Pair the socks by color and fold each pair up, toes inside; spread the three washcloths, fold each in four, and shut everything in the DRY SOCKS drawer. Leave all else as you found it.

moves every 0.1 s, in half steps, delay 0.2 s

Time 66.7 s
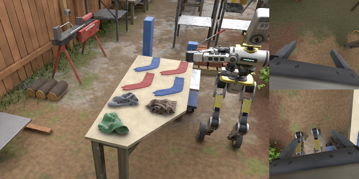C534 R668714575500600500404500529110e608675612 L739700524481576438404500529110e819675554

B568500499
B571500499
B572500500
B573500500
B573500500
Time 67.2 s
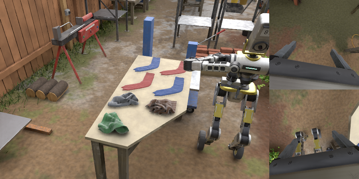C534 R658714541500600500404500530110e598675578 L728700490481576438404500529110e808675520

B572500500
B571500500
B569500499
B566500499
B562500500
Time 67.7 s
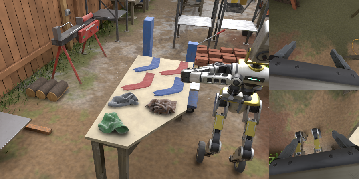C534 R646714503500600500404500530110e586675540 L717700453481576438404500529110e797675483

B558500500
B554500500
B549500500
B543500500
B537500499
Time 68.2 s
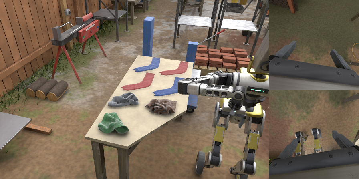C534 R636714472500600500405500530110e576675509 L707700421481577438404500529110e787675451

B530500499
B523500500
B516500500
B510500500
hold
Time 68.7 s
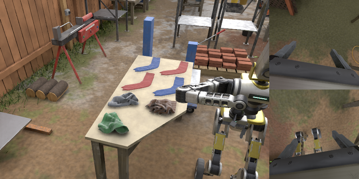C534 R630714454500600500405500530110e571675491 L701700403481577439404500530110e781675433

hold
hold
hold
hold
hold
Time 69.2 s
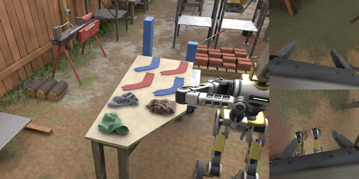C534 R630714452500600500405500530110e570675489 L700700401481576438404500530110e780675431

B503500497
B508500494
B513500490
B517500486
B521500482
B526499479
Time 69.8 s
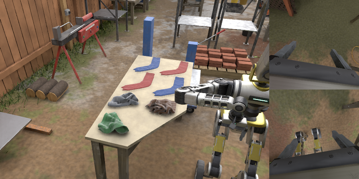C534 R628714450500600500405500531110e569675488 L697700398480576439405500531110e778675426

B531499475
L497500499 B535499472
B538499469
B542499466
R498500501 B546498462
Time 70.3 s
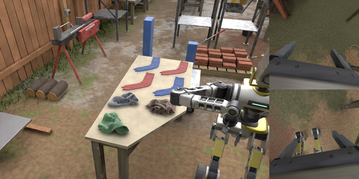C534 R617714442500600500408500539110e561675485 L682700384475576441408500539110e765675406

B549498459
B553498456
B556498454
L499502498 B559497451
B562497449
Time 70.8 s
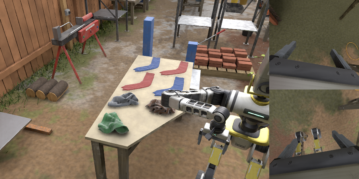C534 R597714430500600500415500552110e548675481 L653699364467576445415500552110e738675373

B565497447
B567497445
B569496444
B570496442
L498500501 B572496441
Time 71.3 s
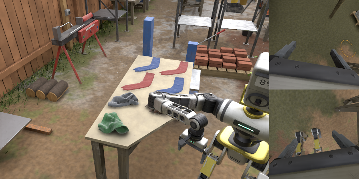C534 R568714418500600500426500568110e530675478 L610700342457576452426500567110e695675335

B574496439
B575496438
B575496438
B576496438
B576495438
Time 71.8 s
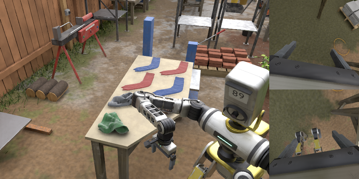C534 R532714413500600500443500582110e508675479 L556700329447577463443500582110e637675303

B576495437
B575496438
B575496438
B574496439
B573496440
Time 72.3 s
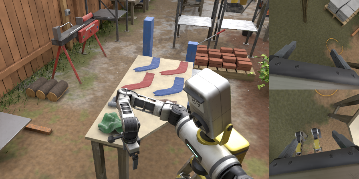C534 R494714415500600500464500593110e487675486 L498700329440577477464500593110e571675284

B572496441
B570496443
B568496444
B565497446
B563497448
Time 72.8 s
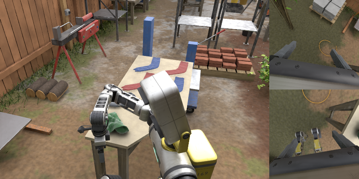C534 R459714426500600500486500599110e468675496 L444700341436577491485500599110e505675281

B561498450
B558498453
B554498455
B551498458
B548498461
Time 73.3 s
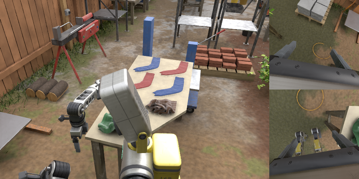C534 R432714441500600500505500600110e454675508 L400700360436577503505500600110e449675290

B544498464
B540499467
L502498499 B536499470
B533499473
B528499477
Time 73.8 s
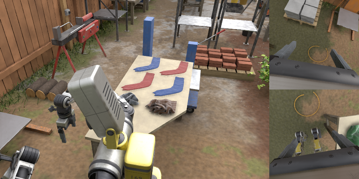C534 R414714456500600500519500598110e445675519 L371700381437577512519500598110e410675304

B524500481
B519500484
R499500498 L501500497 B515500488
B510500492
B505500495
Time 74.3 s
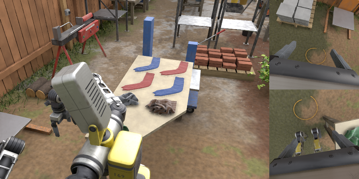C534 R405714465500600500527500596110e441675526 L356700394438577517527500596110e388675314

B504500498
B511500500
B524500501
B538500500
B550500500
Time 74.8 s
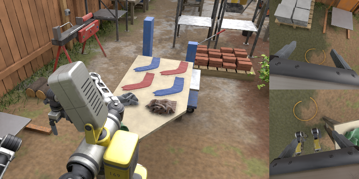C534 R402714468500600500529500596110e439675528 L352699397438576519529500596110e382675317

B558500500
B562500500
B563500500
B561500500
B556500500
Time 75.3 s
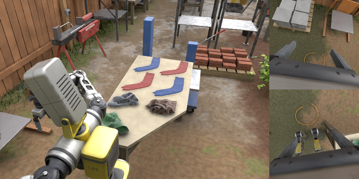C534 R376714475500600500529500596110e413675535 L326700404438576518529500596110e357675324

B548500500
B538500500
B525500500
B511500500
hold
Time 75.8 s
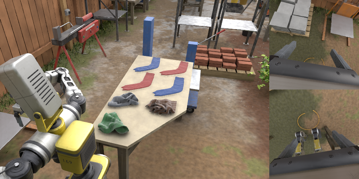C534 R349714484500600500529500596110e386675544 L299700413438577518529500596110e330675333

hold
hold
hold
hold
hold
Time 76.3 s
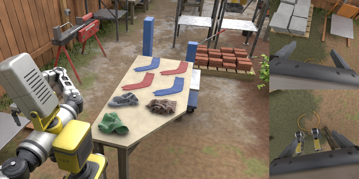C534 R346714484500600500529500596110e384675544 L296700413438576518529500596110e327675333

B507500500
B521500500
B537500500
B548500500
B552500500
B548500500
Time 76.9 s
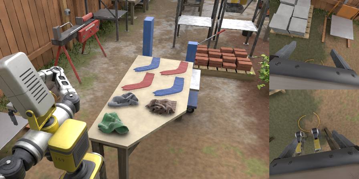C534 R339714487500600500529500596110e376675547 L289699416438576518529500596110e319675336

B537500500
B521500500
B507500498
B502500494
B506500487
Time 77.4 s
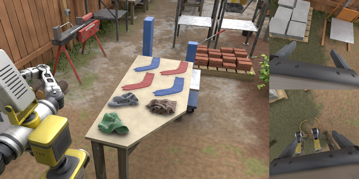C534 R317714493500600500529500596110e355675553 L267700422438577518529500596110e298675342

B512500480
B518499473
L499500503 B523499467
B527499461
B531499455
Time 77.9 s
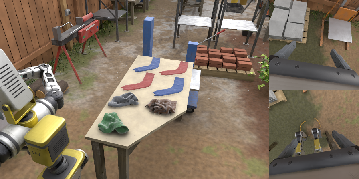C534 R317714498500600500534500594110e357675556 L263700430439576522534500594110e289675349

R501500502 B534499449
B538498443
B541498438
B544497434
B546497430
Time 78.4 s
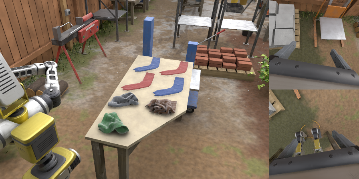C534 R314714516500600500550500586110e364675566 L249700459444576532550500587110e260675374

L501500502 B549497426
B551496423
B553496420
B555496418
B556496416
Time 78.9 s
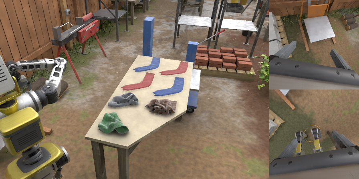C534 R316714544500600500571500570110e377675579 L238700506455576546571500570110e226675421

B556495415
B556495414
B557496414
B557496415
B556496417
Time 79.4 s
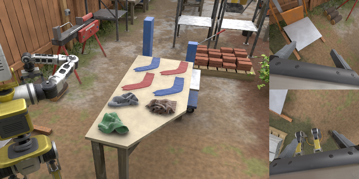C534 R327714574500600500590500544110e396675588 L241700563471577558590500545110e204675486

B554495418
R502500499 B552496420
B551496423
B549497427
B546497430
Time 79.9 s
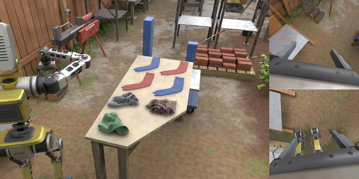C534 R347714599500600500599500515110e417675591 L262700615490577564599500515110e202675553

B543497434
B541498439
B538498444
B534499449
B529499455
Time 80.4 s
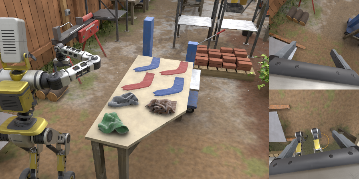C534 R369714614500600500599500489110e434675589 L290700651507577564599500489110e217675607

B525499461
B521499468
R498500501 L499500498 B518500474
L497500499 B513500481
B508500487
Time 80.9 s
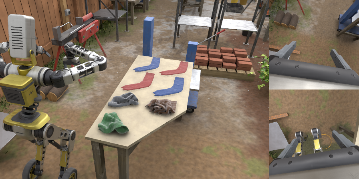C534 R384714621500600500596500473110e445675585 L312700670517577562596500473110e233675638

L497498499 B504500494
B504500499
B510500501
B519500500
B528500500
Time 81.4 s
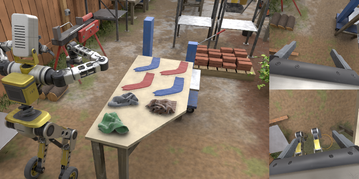C534 R388714623500600500595500469110e447675584 L318700674520576561595500469110e237675645

B536500500
B544500501
B550500501
L501502502 B556500500
B561500500
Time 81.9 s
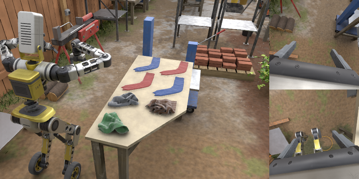C534 R393714638500600500595500469110e452675600 L323699689520576562595500469110e242675660

B565500501
B568500501
B570500501
B571500501
B571500501
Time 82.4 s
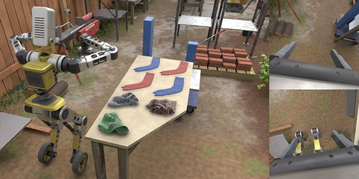C534 R403714670500600500595500469110e462675632 L333700721520576561595500470110e252675692

B569500500
B567500500
B564500501
B560500501
B554500500
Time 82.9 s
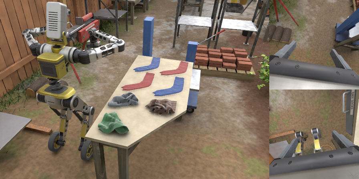C534 R414714706500600500595500470110e474675668 L344700757519576561595500470110e264675728

B548500500
B542500501
B534500501
B526500500
B517500500
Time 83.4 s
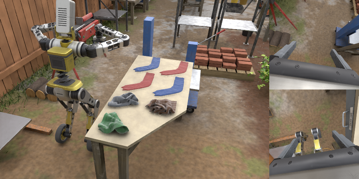C534 R423714733500600500595500470110e482675695 L352700784519577561595500470110e272675754

B509500500
hold
hold
hold
hold
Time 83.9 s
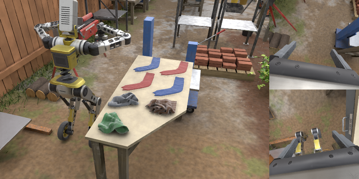C534 R425714741500600500595500470110e485675703 L355700792519577561595500470110e274675762

hold
B505500500
B518500500
B533500500
B542500499
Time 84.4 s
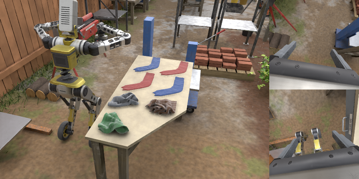C534 R425714742500600500595500470110e485675703 L355699793519576562595500470110e275675763

B540500499
B528500500
B511500499
B501500496
B501500489
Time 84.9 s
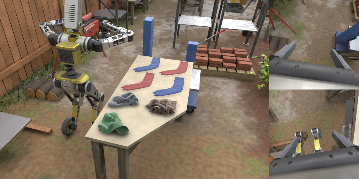C534 R431714760500600500595500470110e490675721 L361700811519577561595500470110e280675780

B506500482
B510500475
B512500469
L502500499 B514499462
R502500499 B517499456
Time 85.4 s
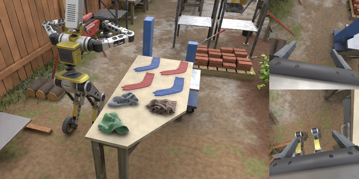C534 R436714758500600500593500464110e493675717 L369700813523576560593500464110e286675787

L503500501 B520499450
B521499445
B523499439
B525499434
B526498430
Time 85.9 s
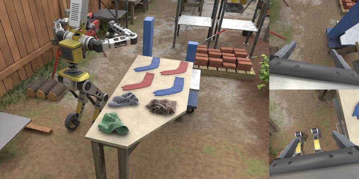C534 R452714753500600500585500448110e499675704 L396700820534576555585500448110e308675808

B527498427
L502500499 B529498424
B530498421
B531498418
R501500497 B532497416
